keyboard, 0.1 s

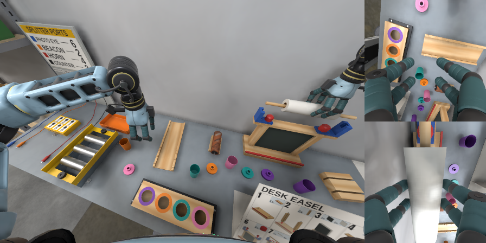R 555 342 375, -3 100 1, -26 0 -96, 48, tips 18 -32 131, 19 32 131, -19 32 131, -19 -32 131. L -133 359 267, 1 100 0, 1 0 100, 34, tips 19 25 131, 19 -25 131, -19 -25 131, -19 25 131. Base. Head 0 48. Camera 689, 0 75 67, 100 0 0

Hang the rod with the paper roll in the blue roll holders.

R> f3 x15
